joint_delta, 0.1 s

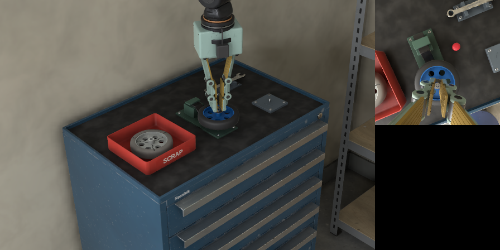R joints -10 44 81 0 56 40, 912 150 91, 0 0 -100, -50 -87 0, 12. Torso joints 152. Camera -209 1211 1001, 65 -54 -54, -66 -75 -3

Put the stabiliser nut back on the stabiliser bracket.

R500501500500499705488
